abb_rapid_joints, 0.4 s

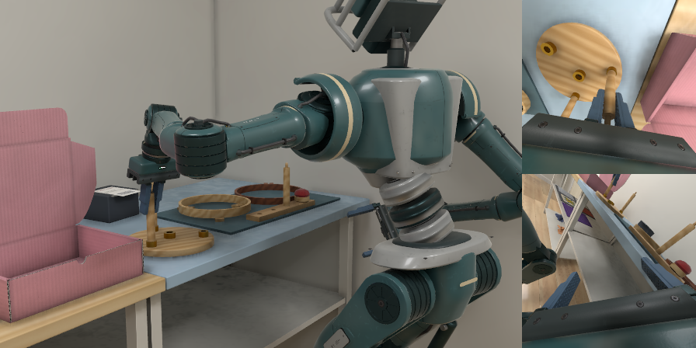R joints -45 24 3 121 -73 52 -152, 238 -128 766, 44 88 -19, 62 -14 77, 110. L joints 118 103 -115 124 -101 82 -151, 346 451 908, 26 4 -97, -12 99 1, 18. Torso joints 340. Base. Camera -899 1139 1240, 76 -62 -18, -63 -78 0
T_ROB_R: MoveAbsJ [-44.7,23.8,2.8,121.2,-73.4,52.1,-151.7], vmax, fine, tool0;
T_ROB_R: g_MoveTo 110.0;
T_ROB_L: MoveAbsJ [118.2,103.1,-115.3,123.7,-101.4,82.4,-151.2], vmax, fine, tool0;
T_ROB_L: g_MoveTo 18.0;
Set_torso [339.8];
Set_base [0.0,0.0,0.0];

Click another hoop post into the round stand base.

T_ROB_R: MoveAbsJ [-44.7,23.7,2.8,121.2,-73.4,52.1,-151.8], vmax, fine, tool0;
T_ROB_L: MoveAbsJ [118.0,103.7,-115.5,123.8,-101.6,81.4,-151.6], vmax, fine, tool0;
T_ROB_L: g_MoveTo 39.9;
Set_base [-0.2,0.0,0.0];
